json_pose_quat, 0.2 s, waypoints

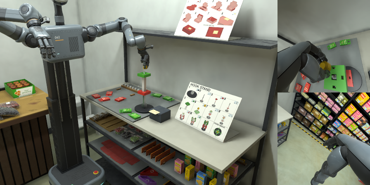R 524 -303 590, 0 0 -100, 100 0 0, 96, tips 17 -13 122, 29 106 123, 6 107 125, -18 107 121. L 426 480 368, 8 -13 -99, 50 -85 15, 24, tips 17 -26 123, 25 -66 125, 6 -67 124, -13 -42 57. Base. Camera 1685 -734 806, -69 63 -35, 67 74 -1
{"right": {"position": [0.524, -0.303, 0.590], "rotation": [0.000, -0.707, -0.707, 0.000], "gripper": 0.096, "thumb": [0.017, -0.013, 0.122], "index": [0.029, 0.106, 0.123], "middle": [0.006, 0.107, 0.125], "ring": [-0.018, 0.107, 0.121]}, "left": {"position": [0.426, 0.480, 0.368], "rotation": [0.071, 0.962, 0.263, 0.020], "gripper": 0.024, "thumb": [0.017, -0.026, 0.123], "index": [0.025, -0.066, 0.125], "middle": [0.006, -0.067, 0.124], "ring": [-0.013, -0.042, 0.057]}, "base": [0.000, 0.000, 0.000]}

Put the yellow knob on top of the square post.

{"left": {"position": [0.428, 0.475, 0.366], "rotation": [0.067, 0.962, 0.265, 0.020], "gripper": 0.009, "thumb": [0.021, -0.057, 0.112], "index": [0.024, -0.048, 0.119], "middle": [0.006, -0.050, 0.117]}}
